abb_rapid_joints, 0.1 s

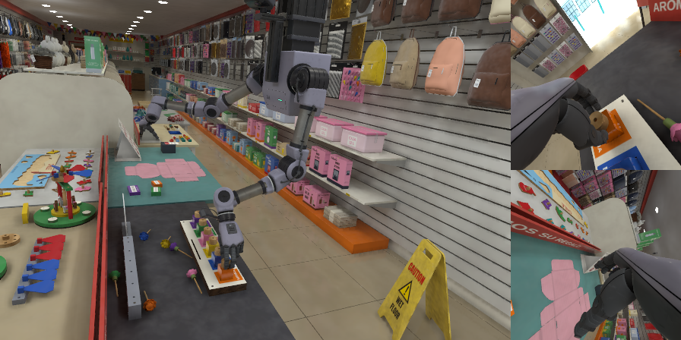R joints 39 38 49 158 69 -154, 541 -698 328, -35 -46 -82, 62 -77 16, 96, tips 15 -12 123, 26 105 124, 5 106 125, -16 106 122, -40 102 103. L joints 2 -1 70 -40 -76 103, 389 368 90, 0 0 -100, 2 -100 0, 39, tips 15 -20 124, 23 -74 126, 5 -73 125, -11 -41 66, -27 -38 60. Torso joints 696. Base. Camera 734 1361 745, -38 -88 -28, -92 37 8
T_ROB_R: MoveAbsJ [39.5,37.7,49.5,157.5,68.6,-153.6], vmax, fine, tool0;
T_ROB_R: g_MoveTo 96.0;
T_ROB_R: Set_thumb [15.0,-12.0,123.1];
T_ROB_R: Set_index [25.9,105.4,124.4];
T_ROB_R: Set_middle [5.0,106.3,125.3];
T_ROB_R: Set_ring [-16.1,106.2,121.7];
T_ROB_R: Set_little [-39.7,102.0,103.2];
T_ROB_L: MoveAbsJ [1.5,-1.1,70.0,-39.6,-76.0,102.6], vmax, fine, tool0;
T_ROB_L: g_MoveTo 38.6;
T_ROB_L: Set_thumb [14.8,-20.1,124.2];
T_ROB_L: Set_index [22.9,-74.0,125.5];
T_ROB_L: Set_middle [5.0,-73.3,125.4];
T_ROB_L: Set_ring [-11.3,-40.5,65.9];
T_ROB_L: Set_little [-27.0,-37.6,59.5];
Set_torso [695.8];
Set_base [0.0,0.0,0.0];

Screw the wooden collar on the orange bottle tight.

T_ROB_L: MoveAbsJ [1.4,-1.1,70.1,-39.7,-75.7,102.1], vmax, fine, tool0;
T_ROB_L: g_MoveTo 37.7;
T_ROB_L: Set_thumb [14.8,-21.5,124.2];
T_ROB_L: Set_index [22.8,-71.9,125.5];
T_ROB_L: Set_middle [5.0,-71.8,125.4];
T_ROB_L: Set_ring [-11.4,-40.5,66.0];
T_ROB_L: Set_little [-27.3,-37.5,59.6];
Set_base [0.1,0.0,0.0];
